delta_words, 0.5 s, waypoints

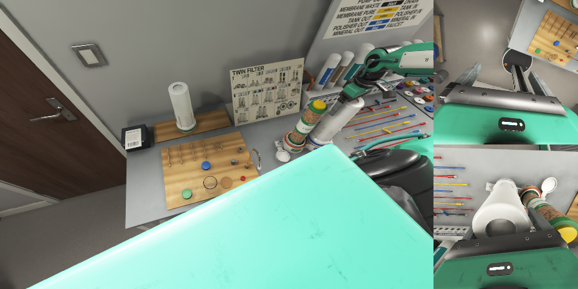R 521 493 503, 1 100 0, -89 1 -46, 99. L -422 201 117, 0 100 0, 90 0 43, 110. Base. Head -25 57. Camera 749, 0 84 55, 100 0 0

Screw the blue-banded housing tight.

R up 2 near 3 tipaway 1 ccw 17 close 1 L near 2 tipaway 0 B500500500 E500500
